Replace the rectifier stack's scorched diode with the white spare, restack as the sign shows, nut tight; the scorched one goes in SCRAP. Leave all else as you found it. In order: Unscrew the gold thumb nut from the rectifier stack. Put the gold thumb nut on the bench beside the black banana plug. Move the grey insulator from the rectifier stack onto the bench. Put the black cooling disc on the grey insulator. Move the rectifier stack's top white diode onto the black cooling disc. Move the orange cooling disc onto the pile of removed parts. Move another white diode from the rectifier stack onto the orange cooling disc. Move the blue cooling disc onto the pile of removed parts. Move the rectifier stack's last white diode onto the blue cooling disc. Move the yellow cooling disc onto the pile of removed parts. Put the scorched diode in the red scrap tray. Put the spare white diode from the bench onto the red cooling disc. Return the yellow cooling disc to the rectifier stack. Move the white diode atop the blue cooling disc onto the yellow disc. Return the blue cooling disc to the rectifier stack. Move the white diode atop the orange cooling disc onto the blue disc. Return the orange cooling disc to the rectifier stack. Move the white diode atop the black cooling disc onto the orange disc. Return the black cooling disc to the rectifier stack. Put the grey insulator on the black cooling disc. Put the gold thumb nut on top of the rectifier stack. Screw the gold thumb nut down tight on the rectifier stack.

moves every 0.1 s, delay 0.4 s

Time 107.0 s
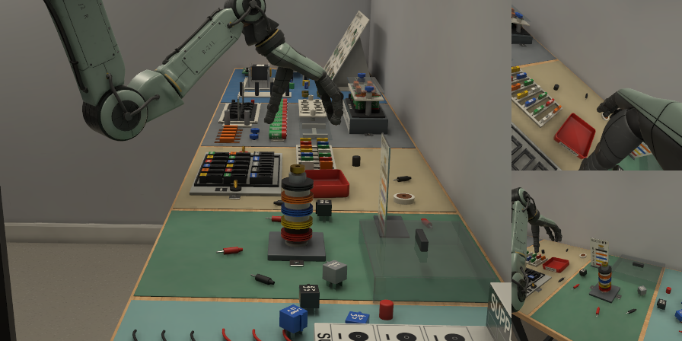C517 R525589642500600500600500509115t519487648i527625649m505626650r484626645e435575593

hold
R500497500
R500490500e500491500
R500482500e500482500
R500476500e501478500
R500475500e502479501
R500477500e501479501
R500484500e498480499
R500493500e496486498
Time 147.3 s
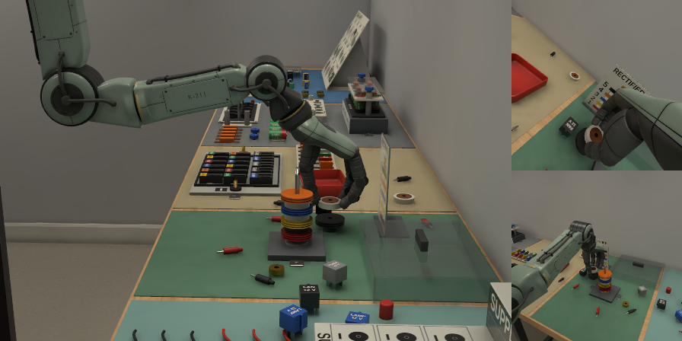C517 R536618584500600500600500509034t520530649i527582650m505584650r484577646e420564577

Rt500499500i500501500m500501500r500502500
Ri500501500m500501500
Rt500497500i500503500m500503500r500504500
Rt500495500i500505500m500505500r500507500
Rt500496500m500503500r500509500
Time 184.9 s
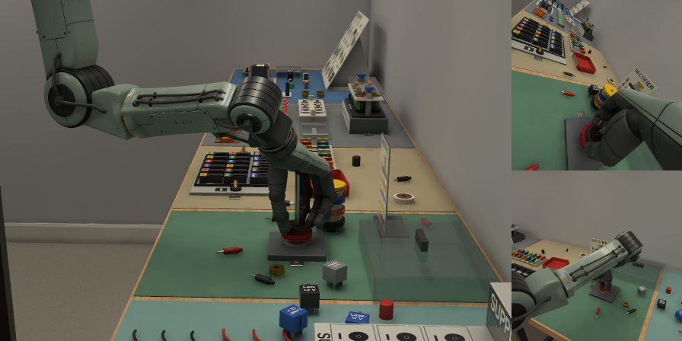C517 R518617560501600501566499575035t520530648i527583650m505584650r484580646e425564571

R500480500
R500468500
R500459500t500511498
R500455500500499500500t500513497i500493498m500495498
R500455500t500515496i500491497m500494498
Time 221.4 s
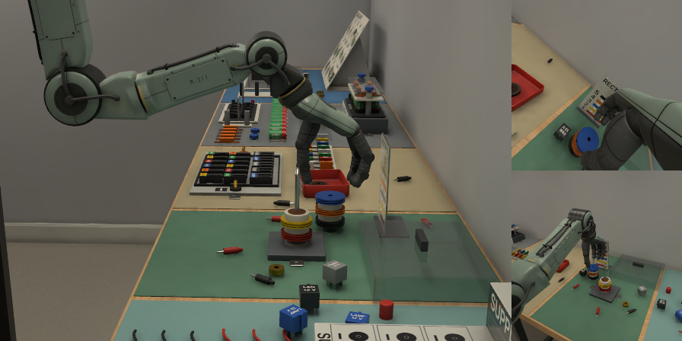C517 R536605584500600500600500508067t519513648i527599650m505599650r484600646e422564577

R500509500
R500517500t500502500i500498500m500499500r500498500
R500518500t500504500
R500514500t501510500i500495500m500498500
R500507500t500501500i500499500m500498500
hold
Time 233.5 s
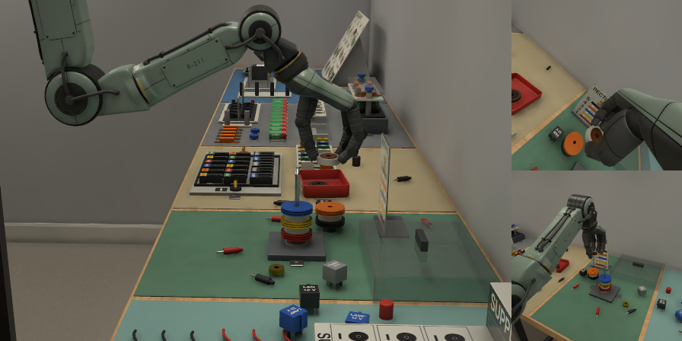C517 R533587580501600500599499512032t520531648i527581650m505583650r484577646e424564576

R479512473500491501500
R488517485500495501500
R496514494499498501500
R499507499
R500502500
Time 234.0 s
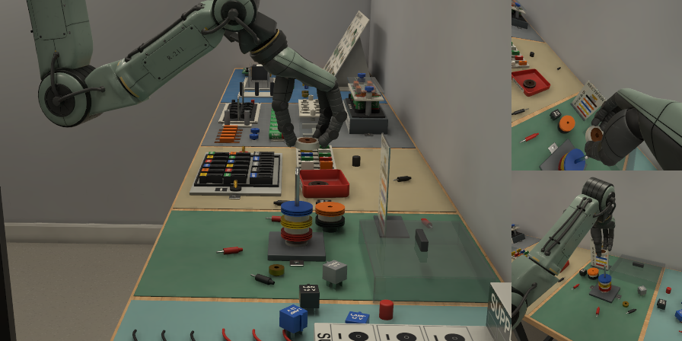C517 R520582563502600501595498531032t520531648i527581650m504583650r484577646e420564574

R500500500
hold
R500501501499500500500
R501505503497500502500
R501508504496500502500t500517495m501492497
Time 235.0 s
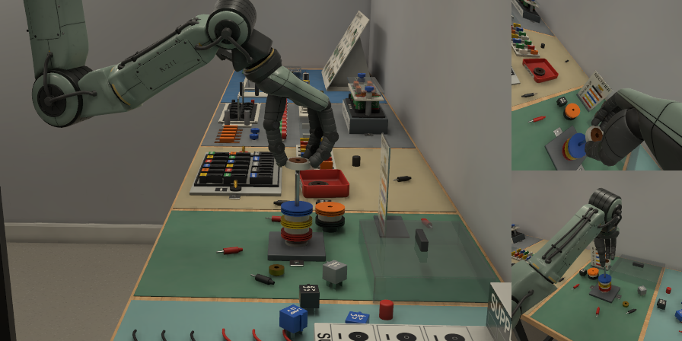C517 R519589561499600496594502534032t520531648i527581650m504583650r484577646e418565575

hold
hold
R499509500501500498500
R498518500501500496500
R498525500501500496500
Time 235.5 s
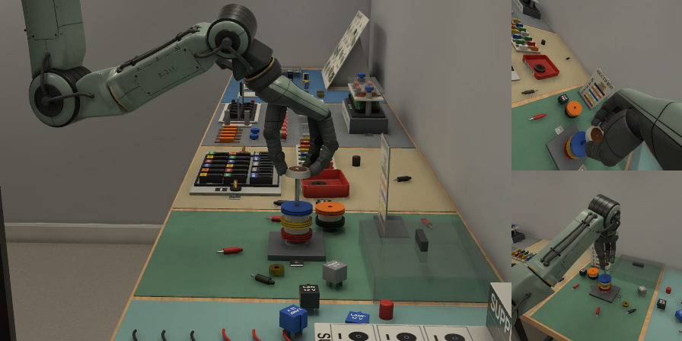C517 R519592561499600496594502534032t520531648i527581650m505583650r484577646e417565576

R499527500
R500522500
R500514500t500513497i500493498m501494498
R500506500t500504499i500498499m500498499
Rt500499500i500501500m500501500
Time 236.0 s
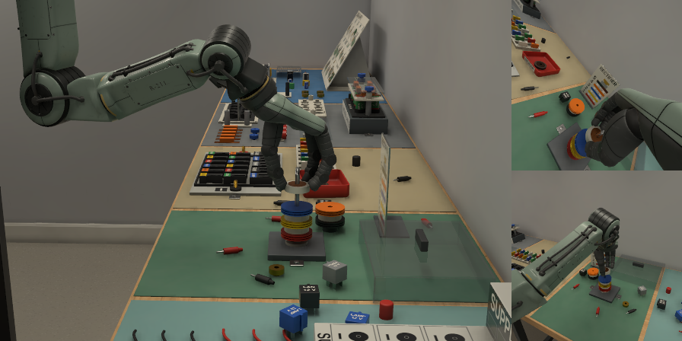C517 R518602561503600498594498534032t520531648i527580650m505583650r484577646e411565578

Rr500501500
R500500500t500499500i500501500m500501500r500502500
Ri500501500m500501500
Rt500497500i500503500m500503500r500504500
Rt500495500i500506500m500505500r500507500
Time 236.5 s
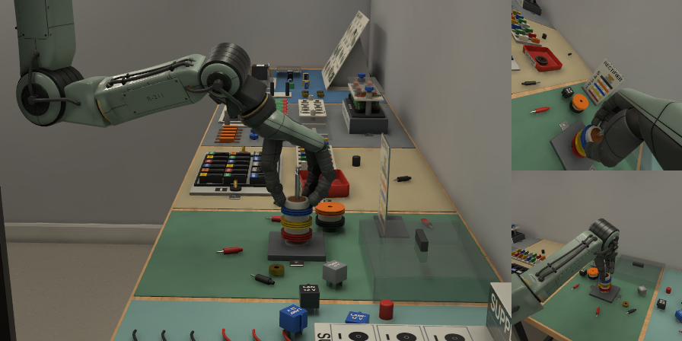C517 R518606561504600498594497534035t519529648i527582650m504585650r484577646e411565578

Rm500504500r500509500
Rm501501500r500508500
hold
hold
R500488500t500497500i500504500m500503500r500504500
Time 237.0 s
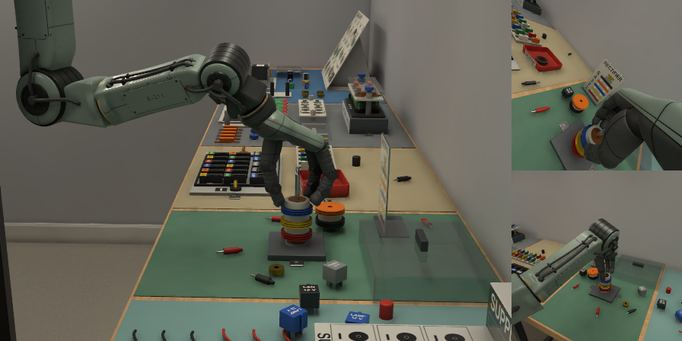C517 R518606561504600498594497534043t519525648i527586650m504589650r484583646e411565578

R500476500t500493500i500507500m500507500r500507500
R500466500t500490500i500510500m500510500r500510500
R500460500
R503462503500501501500
R507470508501503501500
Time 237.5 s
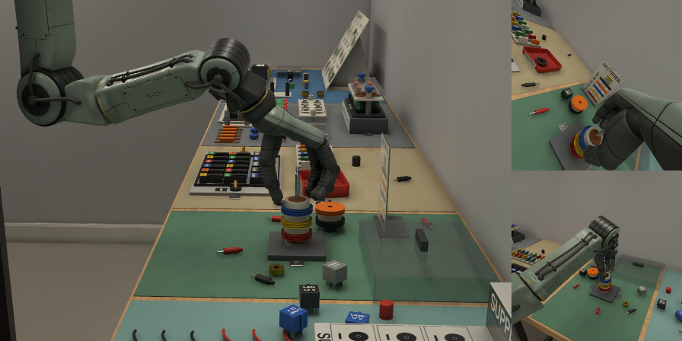C517 R518601561504600497594497534051t519521648i527592650m505592650r484592646e411565578

R516480520501506501500
R525488532501510502500
R529500537501512502500
R528512536501512501500
R522527529502509500500
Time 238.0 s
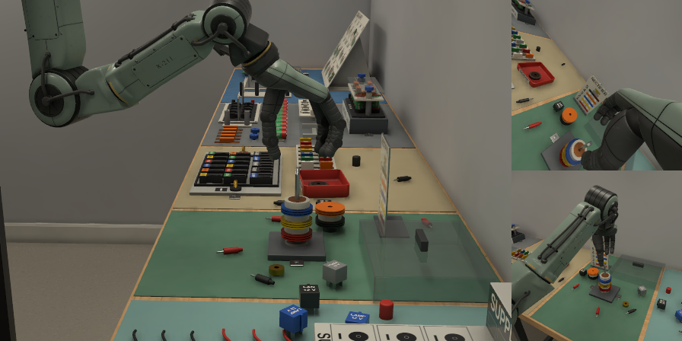C517 R522583565503600498596498529066t519514648i527599650m505599650r484600646e419565575

R516540520502506499500
R509548511501504500500
R504549506
R501540502500501499500
R500529500
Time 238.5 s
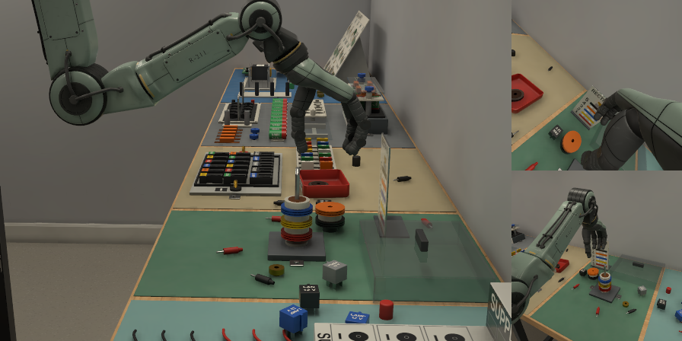C517 R535593582500600500599500510066t519514648i527599650m505599650r484600646e424564577

R499516500
hold
hold
hold
R500509499
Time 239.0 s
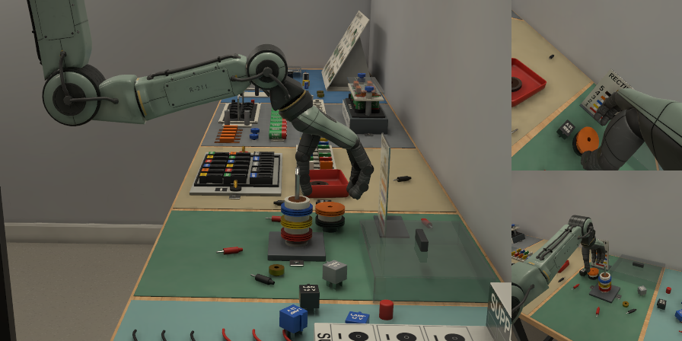C517 R536611584500600500600500508066t519513648i527599650m505599650r484600646e421564577

R500518500t500502500i500498500m500498500r500498500
R499519500t500505500m500499500
R500513500t501510500i500495500m500497500
R500507500t500502500i500499500m500499500
Rt500498500
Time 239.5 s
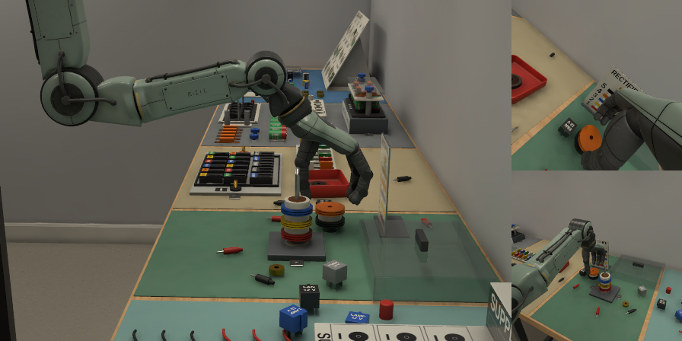C517 R536615584500600500600500508066t519514648i527599650m505599650r484600646e420564577

hold
Rt500501500i500498500m500498500r500498500
Rt500506500i500494500m500494500r500495500
Rt500510500i500491500m500491500r500491500
Rt500504500i500495500m500495500r500495499
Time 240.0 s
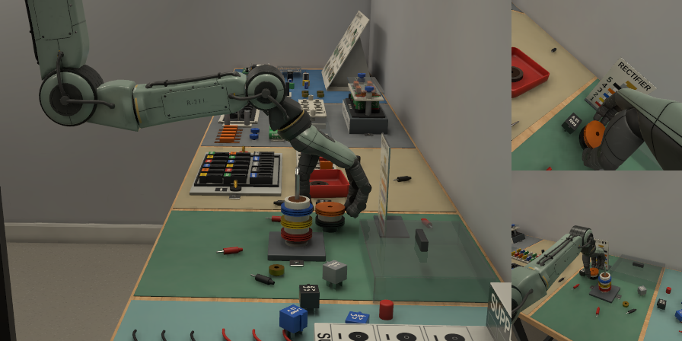C517 R536619584500600500600500508060t519517648i527596650m505597650r484598646e420564577

Rt500498500i500499500m500495500r500494499
Rt500505499i500497499m500499499r500495500
Rt501513498i500494499m500497499
Rt501520497i500490499m500497499
Rm500495499
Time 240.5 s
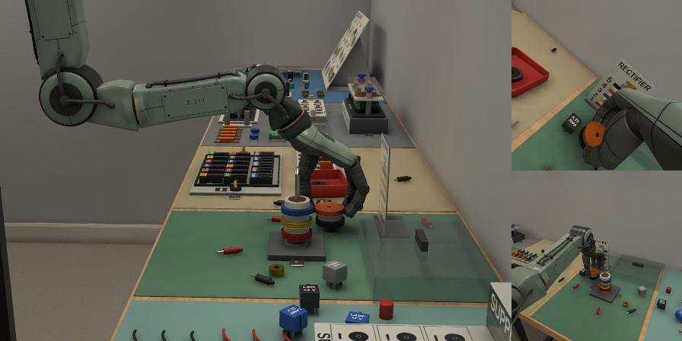C517 R536619584500600500600500508050t519521648i527590650m505590650r484590645e420564577

Rt501518497i499488498m500493498r500498500
hold
hold
R500491500i500488498
R500481500
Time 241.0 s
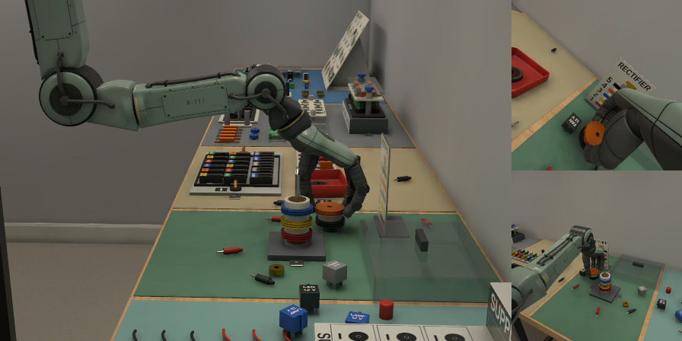C517 R536619584500600500600500508046t520525648i528590650m505590650r484585646e420564577

R499468499
R498457498
R497451496500499500500
R495451493500497500500
R491453487500495501500t500518496m501491498r500498500
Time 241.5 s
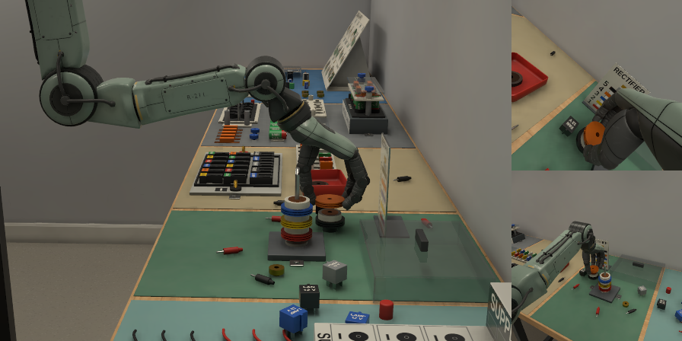C517 R535611584500600500600500508046t520524648i528589650m505590650r484584646e420564577

R486458480500494501500
R480471472500491501500
R475485465500489501500
R473499463500489501500
R474508466500489501500
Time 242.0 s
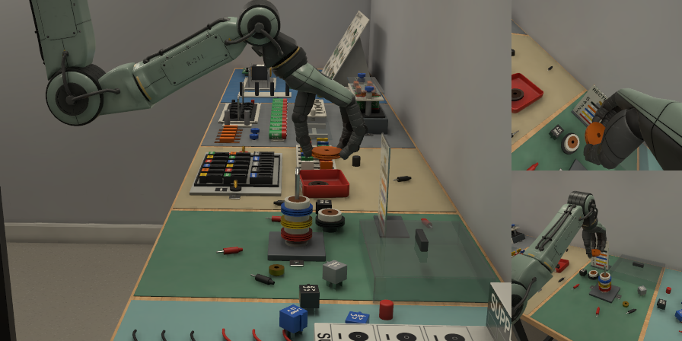C517 R531586578501600500599499515043t520526648i528586650m505590650r484583646e424564576

R482515477500492500500
R492517489
R498511497
R500504499499500501500
hold
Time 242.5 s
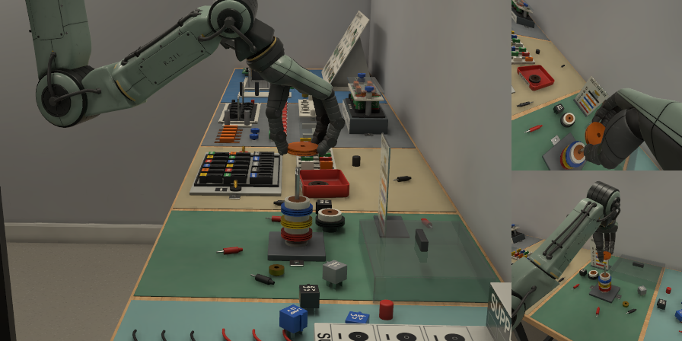C517 R519584562501600500595499532043t520526648i528586650m505590650r484582646e420564574

hold
R500503503499500503500
R500507505498500505500
R501509504498500504500
R501508501
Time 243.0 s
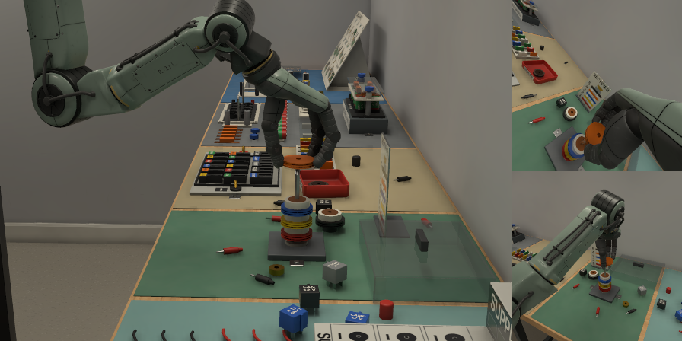C517 R519588560500600500594500534043t520526648i528586650m505590650r484582646e418565575

R500508500
R500507500
R500504500
hold
hold
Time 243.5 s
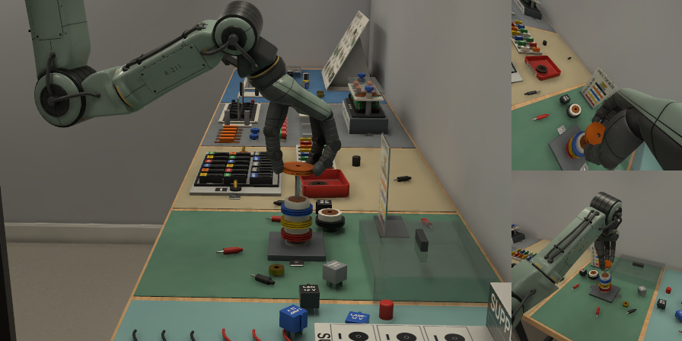C517 R518593561495600497594506534043t520526648i528586650m505590650r484582646e419564575

hold
R499507500501500497500
R498514499502500495500
R498518499501500496500
R499519500500500497500
R500516500
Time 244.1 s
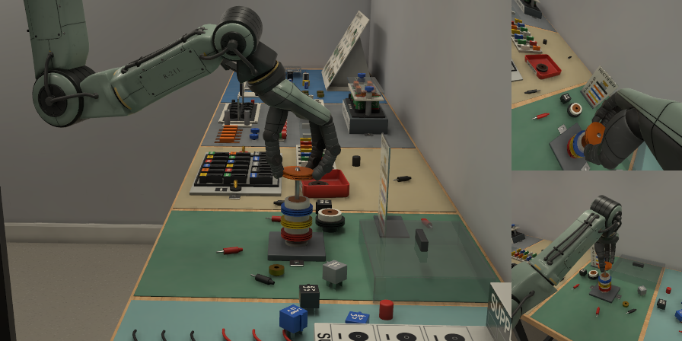C517 R519594561496600497594505534043t520525648i528586650m505590650r484582646e417565575

R500512500t500513498i499493499m501494499
R500506500t500505500i500498500m500498500
Rt500499500i500501500m500501500
Rr500501500
Ri500501500m500501500r500502500
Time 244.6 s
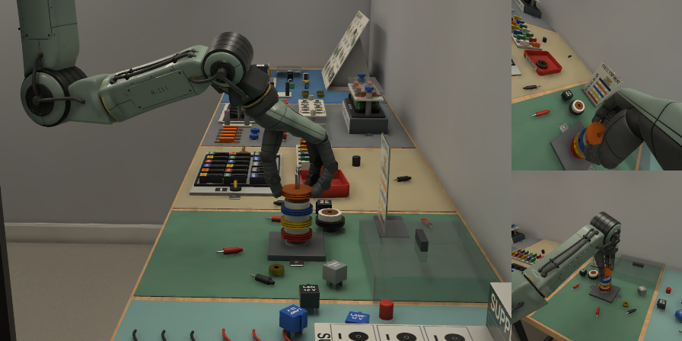C517 R518603561501600499594499534043t520526648i528586650m505590650r484582646e412565577

Rt500499500i500501500m500501500
Rt500497500i500503500m500503500r500504500
Rt500492500i500508500m500507500r500508500
Rr500512500
Rm500503500r500511500
Ri499502500
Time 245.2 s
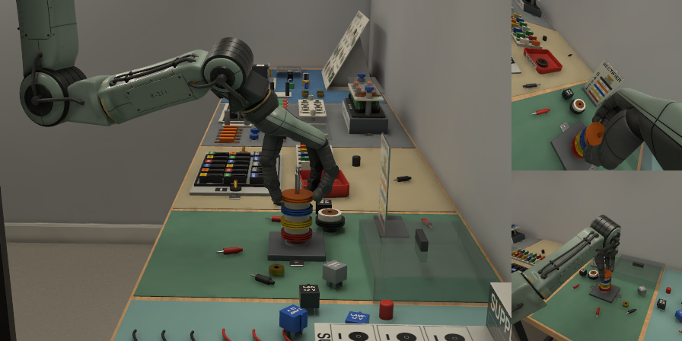C517 R518604561501600499594499534049t520523648i528589650m505592650r484584646e412565577

Rm500499500
hold
hold
R500489500
R500477500
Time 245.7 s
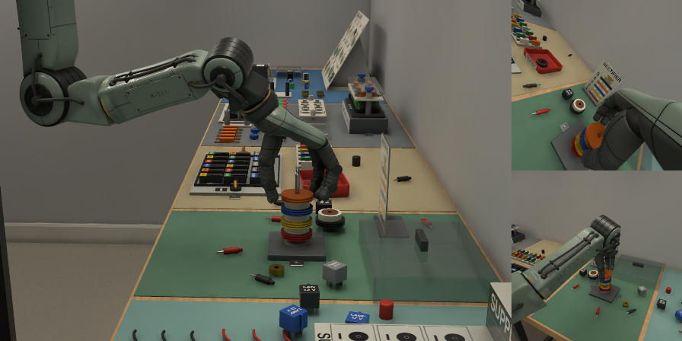C517 R518604561501600499594499534062t520515648i527596650m505597650r484597646e412565577

R500466500
R500461501t500502500i500498500m500498500r500498500
R504464505501502501500t500501500i501500500m500499500r500495500
R509472511501504501500t500506500i500497500m500498499
R519482523500507500500t500501500i500499500m500498500r500499500
R528492534500511500500t500501500m500499500r500499500
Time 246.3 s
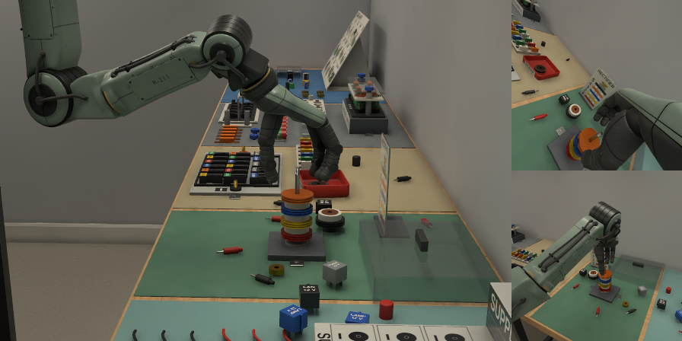C517 R518591561502600499594499534062t520516648i527596650m505597650r484597646e416565576

R530505536501512500500t500507500i500495500m500497500
R527519533501511500500t500501500i500499500m500499500
R520533525501508499500t500504500i500498500m500498500
R513544516500506499500t500498500i500501500
R507550509500504499500
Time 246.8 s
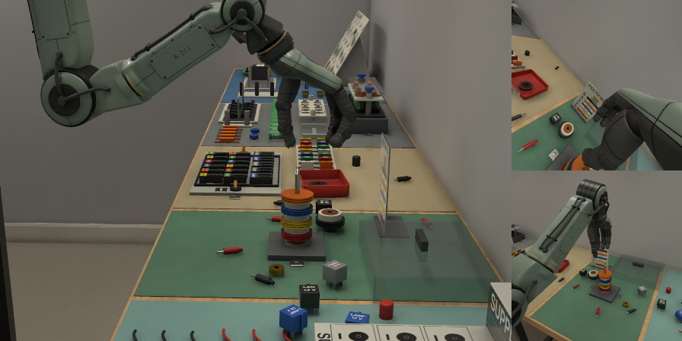C517 R529583575500600500598500519056t520519648i527593650m505594650r484593646e423564576

R503549505
R501541502
R499530500
R499516499
hold
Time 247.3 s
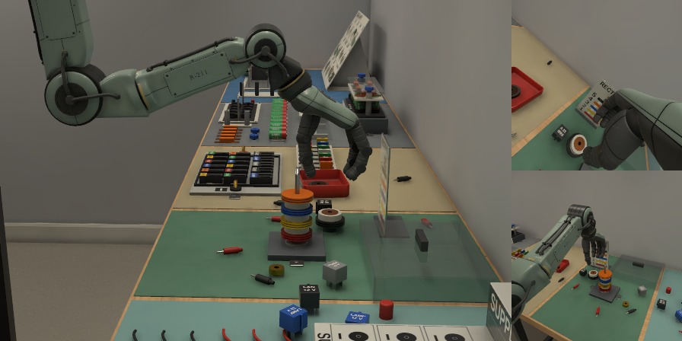C517 R536606584500600500600500508053t520521649i527592650m505592650r484593646e421564577

hold
hold
R500508500
R500515500t500501500i500498500m500498500r500498500
R500516500t500502500m500499500r500497500
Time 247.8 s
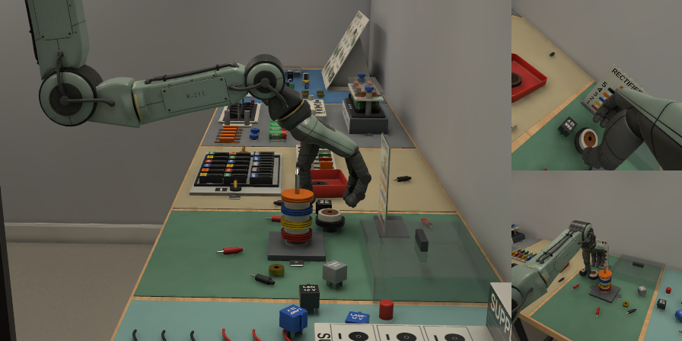C517 R536614584501600500600499509053t520520649i527592650m505592650r484593646e420564577

R500512500t500509499i500495499m500498499
R499507500t500502500i500498500m500498500
Rt500506500i500496500m500497500
Rt500497501i500501501m500499501
Rt500499500i500499500m500499500r500498500
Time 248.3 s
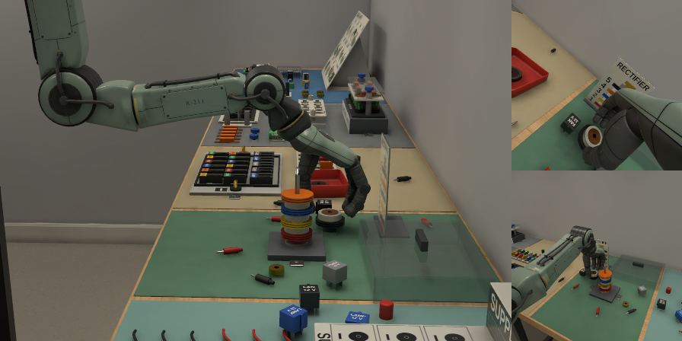C517 R536620584501600500600499509049t520523648i527590650m505591650r484590646e420564577

Rt500502500i500497500m500496500r500494500
Rt500505500i500494500m500493500r500491500
Rm500495500r500494500
Rt500504500i500495500m500495500r500494500
Rt500501500i500499500m500499500r500496500
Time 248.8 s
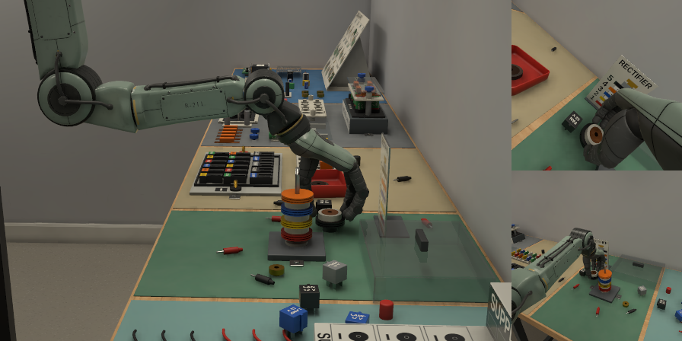C517 R536620584501600500600499509044t520525649i527587650m505588650r484588646e419565577

Rt500508498i500496499m500497499
Rt501516496i500492498m500496498
Rt501520495i500489497m500494498
Rt501518496
Rt501518496i499489497m501492498r500498500
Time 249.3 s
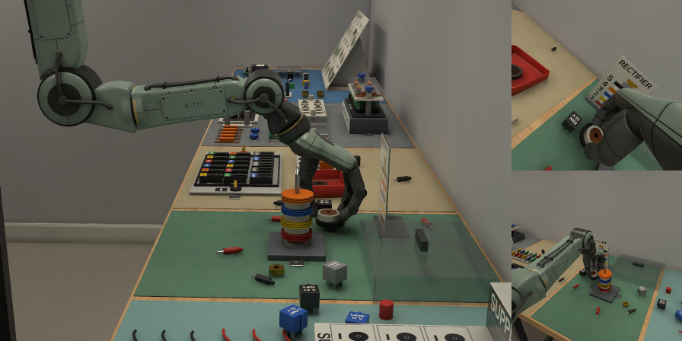C517 R536620584501600500600499509036t520528649i527583650m505583650r484579646e419565577

hold
hold
R501490500
R500479500
R500466499
R499456498
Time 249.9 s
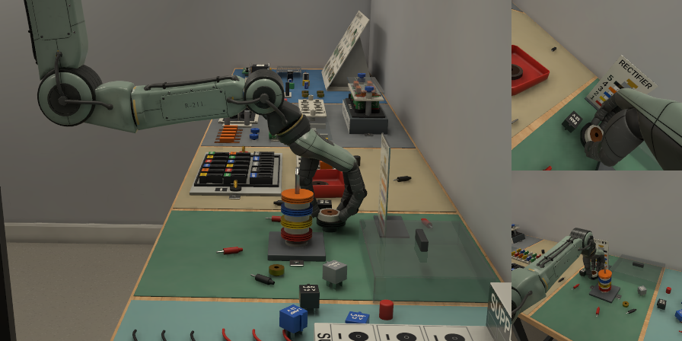C517 R536620584501600500600499509033t520530648i527582650m505583650r484577646e419565577

R498449496500499500500
R495448494500498501500
R491449488500496501500
R487454482500494501500
R481467474500492501500
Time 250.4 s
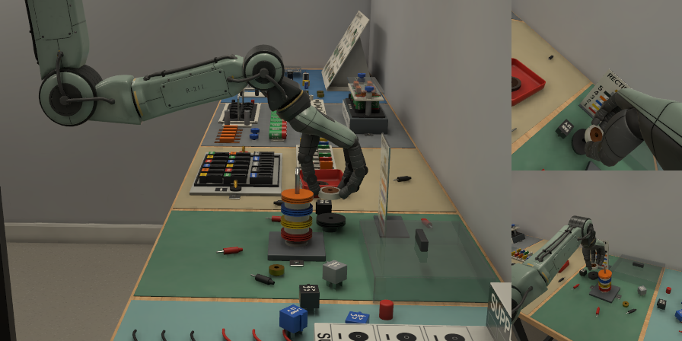C517 R535604583502600500600498509033t520530648i527582650m505583650r484576646e421564577

R475481467500490500500
R472496463500488500500
R473507464500488501500
R481514475500492501500
R491517488500496501500
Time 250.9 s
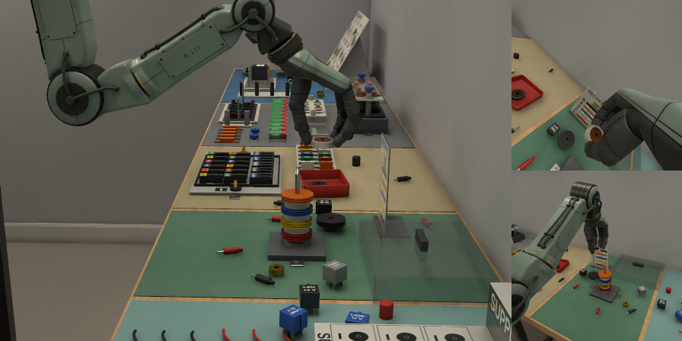C517 R528581573502600500598498519033t520530648i527582650m505583650r484576646e423564575

R497512496
hold
R500500500
hold
R500500500499500501500t500518496
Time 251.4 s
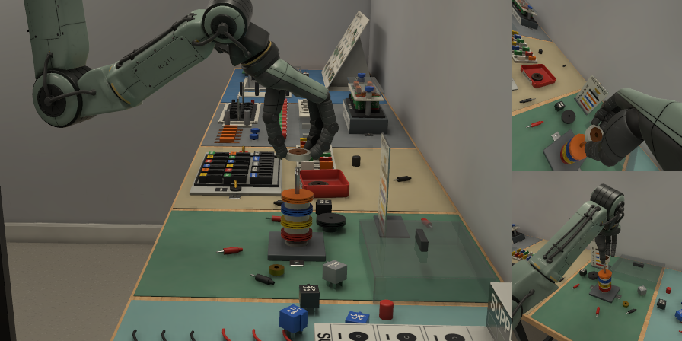C517 R518586560501600501594499534033t520530648i527582650m505583650r484576646e418565575

R501503501497500502500
R502507502496500504500
R502509502
R501508501
R500508500
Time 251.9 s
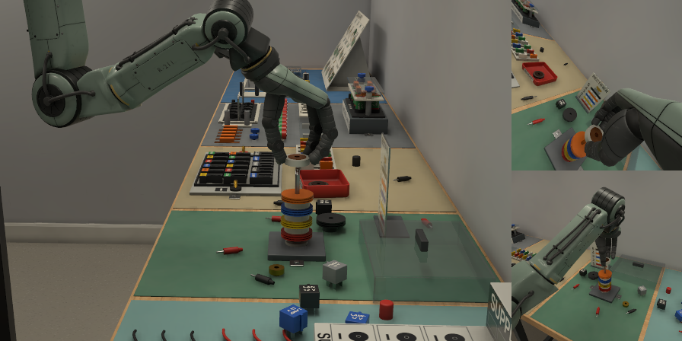C517 R518587560500600499594500534033t520530649i527582650m505583650r484576646e419565575

R500507500
R500504500
hold
hold
R499510500501500497500
